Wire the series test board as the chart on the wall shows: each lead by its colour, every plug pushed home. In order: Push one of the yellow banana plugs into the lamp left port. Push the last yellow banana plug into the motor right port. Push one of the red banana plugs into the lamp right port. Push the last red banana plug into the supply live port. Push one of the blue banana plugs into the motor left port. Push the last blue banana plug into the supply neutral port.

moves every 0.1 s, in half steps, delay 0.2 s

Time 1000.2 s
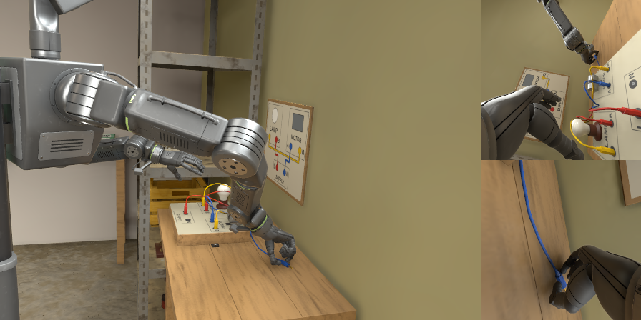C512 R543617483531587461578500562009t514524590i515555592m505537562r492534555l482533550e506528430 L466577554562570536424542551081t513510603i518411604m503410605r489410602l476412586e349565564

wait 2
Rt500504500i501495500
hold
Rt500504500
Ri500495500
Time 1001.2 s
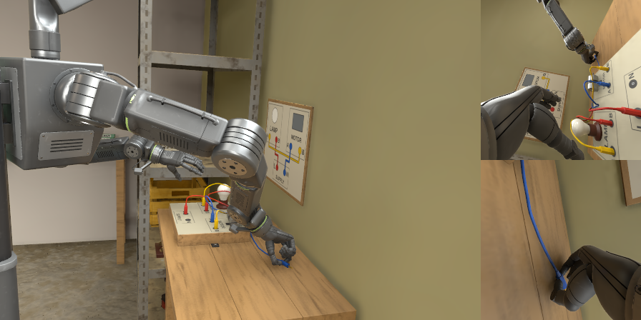C512 R543617483531586460578500562003t514528591i515550592m505537562r492534555l482533550e506528430 L466577554562570536424542550081t513510603i518411604m503410605r489410602l476412586e349565564

Rt503520487i504482487r500500497
Rt503521487i504480486m500500497l501500498
Rt503522486i505479486m500500497r500500498
Rr500500498l500500498
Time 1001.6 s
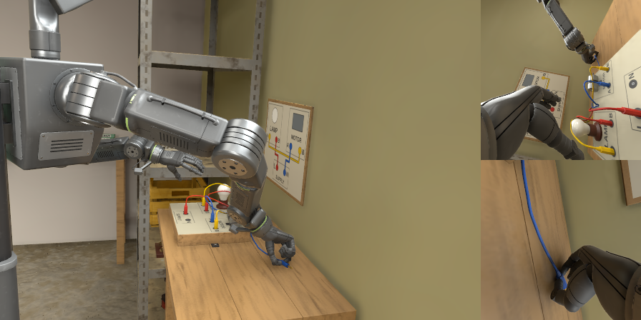C512 R543618483531586460578500562002t515529590i515549591m505537559r492534553l482533548e506528430 L466577554562570536424542551081t513510603i518411604m503410605r489410602l476412586e349565564

Rm500500497r500500498l500500498
hold
R499500498t503521486i505480485m500500498r500500498l500500498
R499494498t503519488i504482487m500500498r500500498
R499486498t503517489i504483488l500501498
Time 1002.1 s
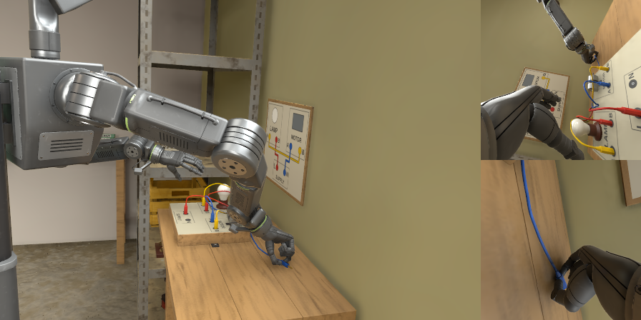C512 R542617483531586460578500562002t514529590i515549592m506537555r492533550l482533546e506528430 L466577554562570536424542550081t513510603i518411604m503410605r489410602l476412586e349565564

R497466499503500501500t502515491i503485490m500501498r500501498
R492446503t501510494i502490494
R484424508506500506500t500506496i501493496l500501499
R475404517510502508500r500501499
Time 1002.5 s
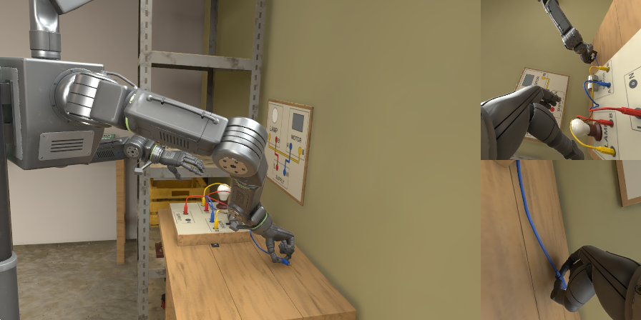C512 R542615483531587461578500562002t515529590i516548592m506537553r492534548l482534544e506527429 L466577554562570536424542551081t513510603i518411604m503410605r489410602l476412586e349565564

R458392528519502514500t501507497e498452458
R442386536525502519500t502509496i502492495l500501500e497450459
R427394546531500525500t502510496i502491495r499501500
R417406553536500529500t501511495i502489494
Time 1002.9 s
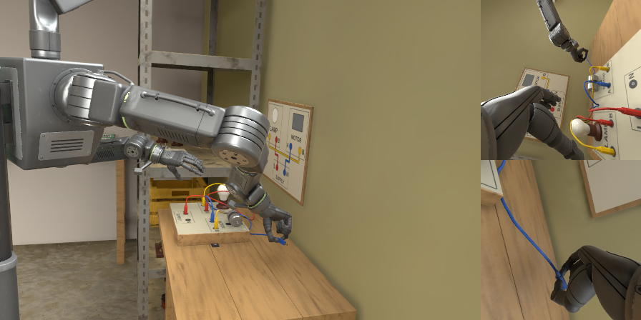C512 R538600486526591467579500561003t514528590i515548591m506538553r492535547l482535543e506521423 L466577554562570536424542551081t513510603i518411604m503410605r489410602l476412586e349565564

R411424557539502529500t502513494i502488493
R410438560540502531500t502514493i502487492
R410452560541502533500i501487491
R410462560541502533500
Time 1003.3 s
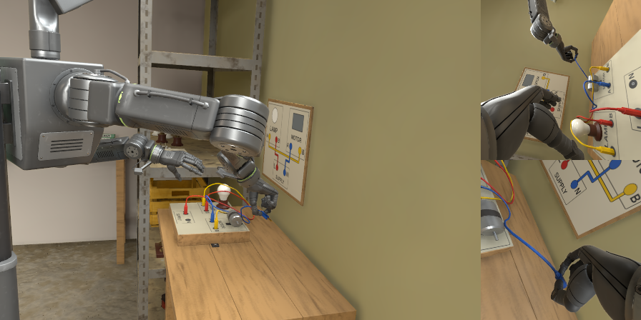C512 R525586495511598485579500561002t514529590i516548592m506538553r491536547l482535543e505515417 L466577554562570536424542551081t513510603i518411604m503410605r489410602l476412586e349565564

R407472559543502532500e501498502
R407480559542502530500e503504508
R407486559542500530500
R409494558542500530500
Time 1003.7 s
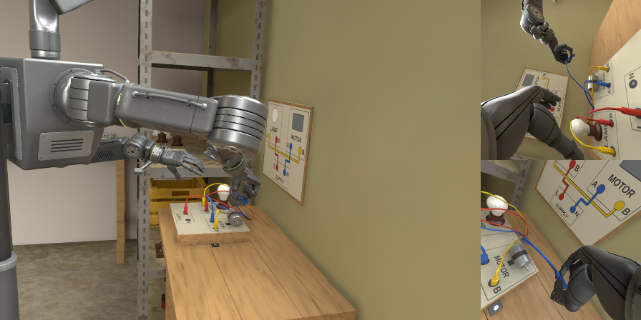C512 R510580506494599508580500560002t514529590i516548592m506538553r491536547l481535543e505515415 L466577554562570536424542551081t513510603i518411604m503410605r489410602l476412586e349565564

R409500558543500532500
R409508558543500532500
R407516559543500532500
R407524559542502530500
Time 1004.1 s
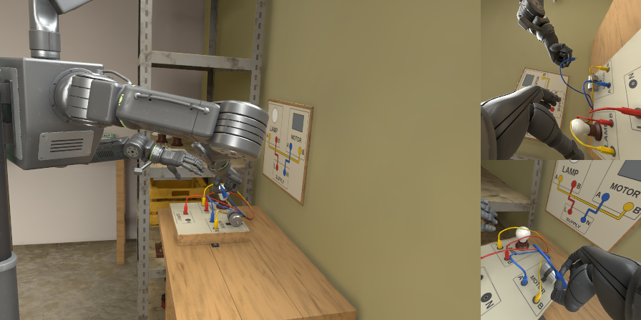C512 R495579516477593530580500560002t514529590i516548592m506538553r491536547l481535543e505517418 L466577554562570536424542550081t513510603i518411604m503410605r489410602l476412586e349565564

R407536559542502530500e494572538
R411548557542502530500
R419562552538500528500
R431570541532500522500
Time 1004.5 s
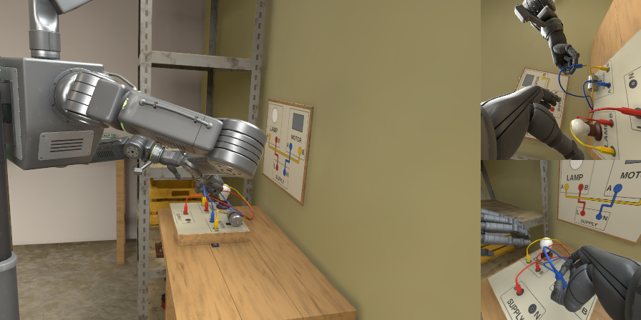C512 R479583526463578550581500559002t514529590i516548592m506538553r491536547l481535543e505527422 L466577554562570536424542550081t513510603i518411604m503410605r489410602l476412586e349565564

R450568529523500516500
R468562517
R481550508508502504500
R492536503t502509495i502491494e488526508
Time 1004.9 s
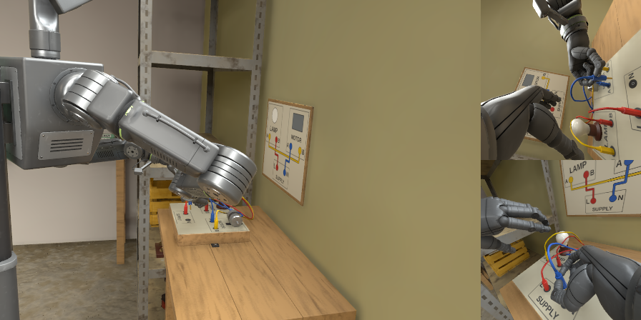C512 R469593533454564562580501559002t514529590i516548592m506538553r491536547l481535543e501541427 L466577554562570536424542550081t513510603i518411604m503410605r489410602l476412586e349565564

R496520501t501505497i501494496r500501499
hold
hold
Rt501506498
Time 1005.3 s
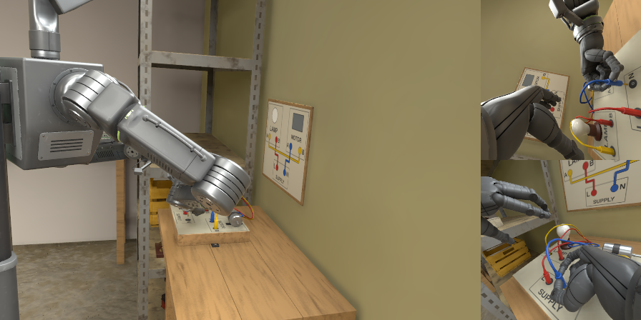C512 R467598534453562563581501559003t515528590i517548591m506538553r491536547l481535543e498547428 L466577554562570536424542551081t513510603i518411604m503410605r489410602l476412586e349565564

hold
hold
hold
R499502498
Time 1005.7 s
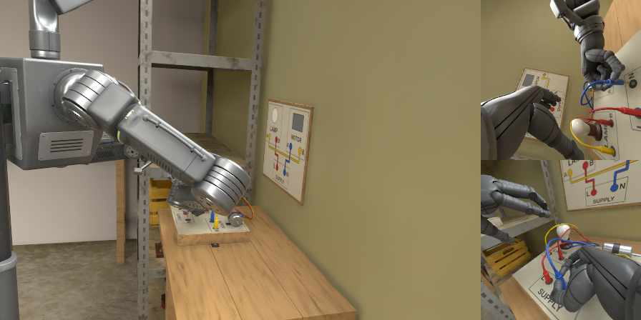C512 R467599534454562563581500559003t515528590i516548591m506538553r491536547l481535543e498547428 L466577554562570536424542551081t513510603i518411604m503410605r489410602l476412586e349565564

R499504498
R501508497
R501508497
R501508497
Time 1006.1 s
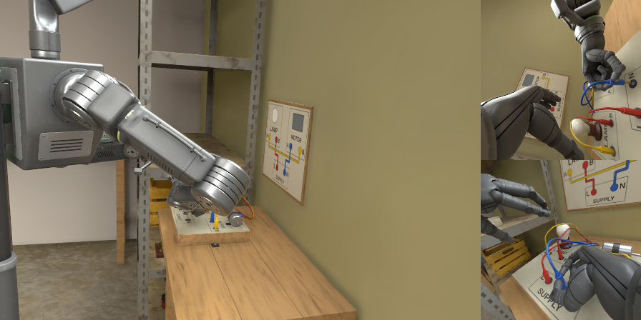C512 R467599534454562563581500559003t515528590i516548591m506538553r491536547l481535543e498547428 L466577554562570536424542550081t513510603i518411604m503410605r489410602l476412586e349565564

R499506498
R499506498
R499506498
R499506498
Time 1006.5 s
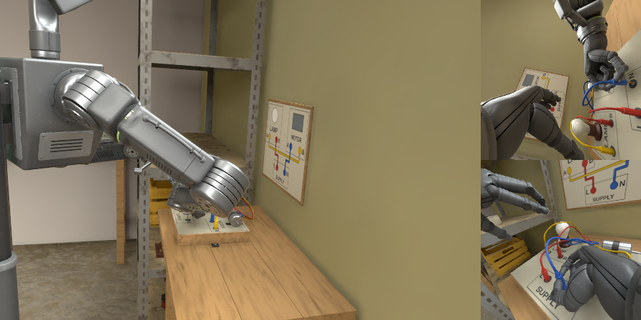C512 R467601534453562563581501559003t515528590i516548591m506538553r491536547l481535543e497548428 L466577554562570536424542550081t513510603i518411604m503410605r489410602l476412586e349565564

R497506499
R497504499
hold
hold
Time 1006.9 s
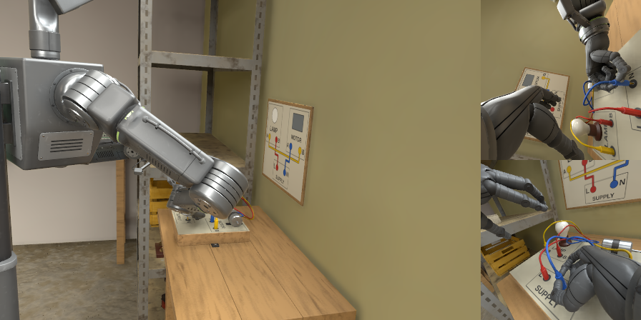C512 R468602534454562564581500559003t515528590i516548591m506538553r491536547l481535543e497549428 L466577554562570536424542550081t513510603i518411604m503410605r489410602l476412586e349565564

hold
hold
R499500498495500496500t501509496i501492495
R499498498485500488500t501510495i502490494
R501498497476500482500t501511495
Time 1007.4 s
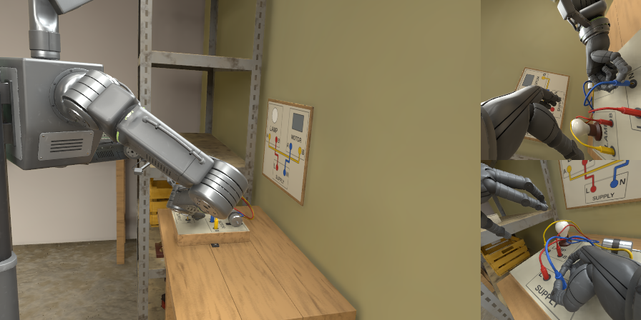C512 R467602534454562563581500559003t515528590i516548591m506538553r491536547l481535543e497549428 L466577554562570536424542550081t513510603i518411604m503410605r489410602l476412586e349565564

R499498496469498479500i502489494
R502498496467500476500t501513494i500489493e521468546
R502498496466500477500t501515492i500487491
R499500496464500476500t501512494i502490494
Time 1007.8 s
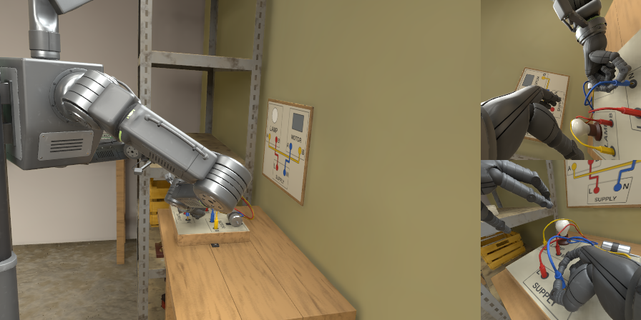C512 R468602533459571557581500559002t516528590i519547591m506538553r491536547l481535543e499546432 L466577554562570536424542550081t513510603i518411604m503410605r489410602l476412586e349565564

R498500494464498476500
R498500494466498474500
R501502494467500476500t499512494e506482556
R499504496472500480500t500513494i501488493
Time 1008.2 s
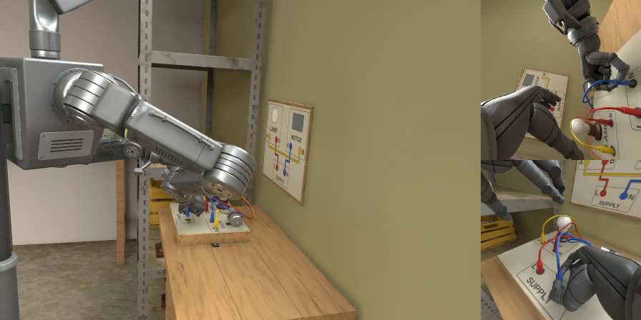C512 R468602533469585542581500559003t517528591i517548592m506538553r491536547l481535543e501542440 L466577554562570536424542550081t513510603i518411604m503410605r489410602l476412586e349565564

R499508498
R499512498t501512494i501489493
R498514497496500498500t501514493i503487492
R498514497t501516491i503485490
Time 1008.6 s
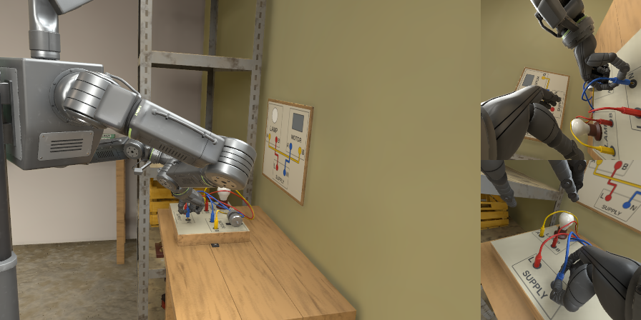C512 R469603532480594528581500559003t515528591i515548592m506538553r491536547l481535543e502540447 L466577554562570536424542550081t513510603i518411604m503410605r489410602l476412586e349566564

R498516497t502518489i504483488
R496518498t502520488i504482487
R497520499t502522486i504480485
R497522499t503523485i505479484
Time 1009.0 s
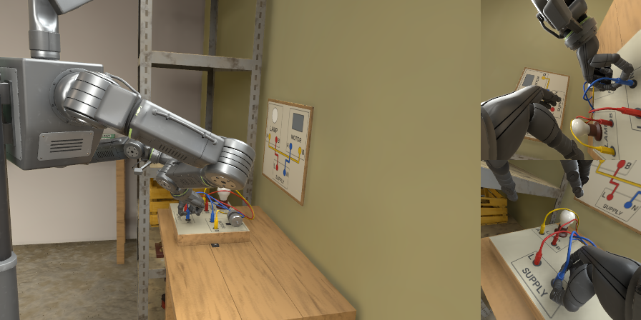C512 R469605531481595526581500559003t515528590i516548591m506538553r491536547l481535543e501540448 L466577554562570536424542551081t513510603i518411604m503410605r489410602l476412586e349565564

R496520501t503522486
R496518501
R496520501
R496524501
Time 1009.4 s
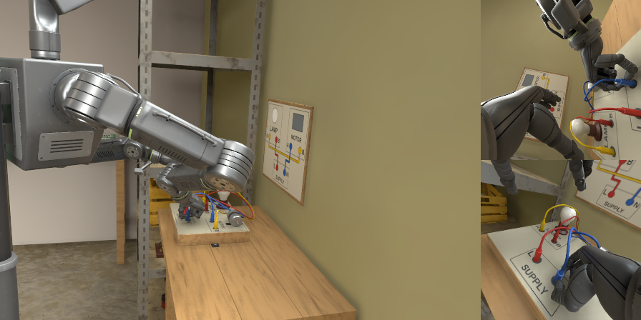C512 R469607531481595526581500559002t514529590i515548591m506538553r491536547l481535543e501541448 L466577554562570536424542551081t513510603i518411604m503410605r489410602l476412586e349566564

R496528501
R494528502t504523485i505480486
R492528503
R492526503 L498500501
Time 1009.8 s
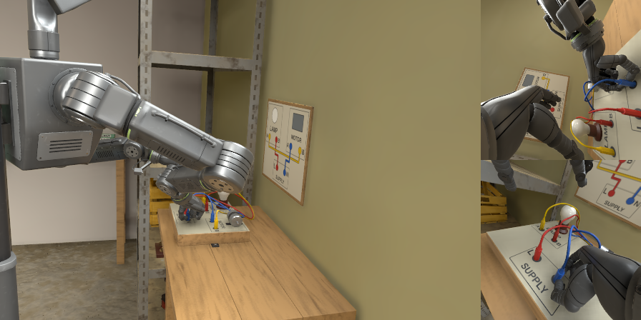C512 R470608531481595526581500559002t514528590i516548590m506538553r491536547l481535543e501542448 L466577554562570536424542551081t513510603i518411604m503410605r489410602l476412586e349565564

R498500501
hold
hold
hold
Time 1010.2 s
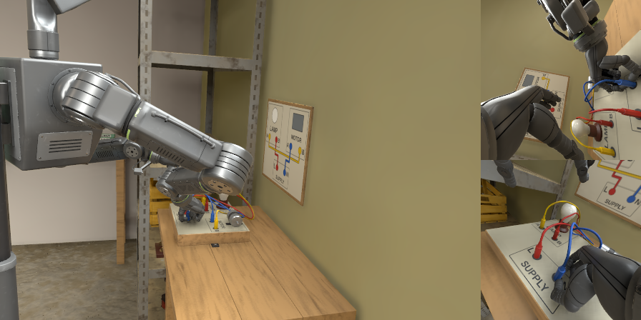C512 R470609531481595526581500559002t515529590i516548590m506538553r491536547l481535543e500543448 L466577553562570536424542551081t513510603i518411604m503410605r489410602l476412586e349565564

hold
hold
R498498501
R498494501
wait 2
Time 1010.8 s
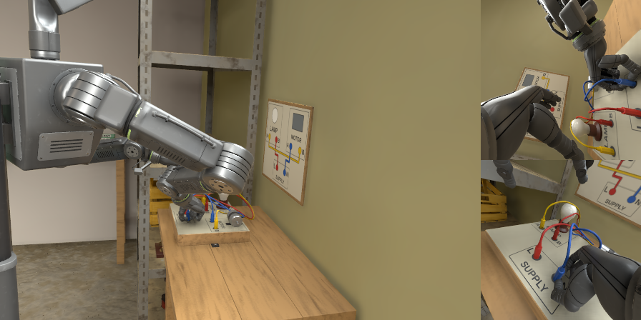C512 R470609531481595526581500559002t515529591i515548591m506538553r491536547l481535543e501543447 L466577554562570536424542551081t513510603i518411604m503410605r489410602l476412586e349566564

hold
hold
Rt504523483i505480484
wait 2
R497498499500500500500
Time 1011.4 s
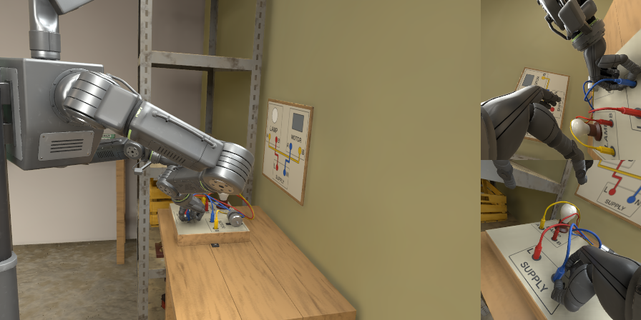C512 R470609531481595526581500559001t514529591i515547592m506538553r491536547l481535543e501542447 L466577554562570536424542550081t513510603i518411604m503410605r489410602l476412586e349566564

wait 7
Rt503517489i504485489
Rt501505497i501495497
Rt500499500i500501500
Rt500498500
Rt500497500i500502500
Rt500497500i499503500
R499500498t500494500i499507500m500499502r500500501l500500501
Rt500491500i499512500m500499505r500499503l500498502
Rt499487501i498515500m500498506r500497504l501498505
